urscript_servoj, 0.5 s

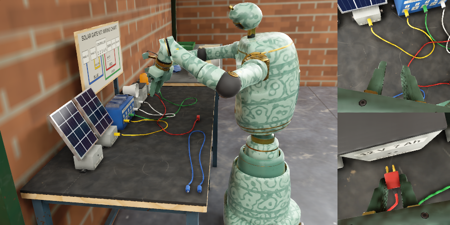R joints 88 32 -83 76 91 -87 71, 660 -207 884, 35 0 -94, 0 -100 0, 22. L joints 99 71 -66 106 127 -108 42, 516 355 1081, 35 -19 -92, -47 -88 0, 28. Torso joints 273. Base. Camera 236 1577 1465, 17 -92 -36, -99 -16 -4
servoj([1.5418, 0.5597, -1.4571, 1.3196, 1.5901, -1.5149, 1.2412]) # right
rq_move(204) # right
servoj([1.7314, 1.2396, -1.1534, 1.8538, 2.2227, -1.8780, 0.7314]) # left
rq_move(190) # left
set_torso([0.273])
set_base([0.000, 0.000, 0.0000])

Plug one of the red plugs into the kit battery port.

servoj([1.5355, 0.5239, -1.4389, 1.2047, 1.5900, -1.4866, 1.1487]) # right
rq_move(255) # right
servoj([1.7317, 1.2390, -1.1541, 1.8537, 2.2223, -1.8787, 0.7329]) # left
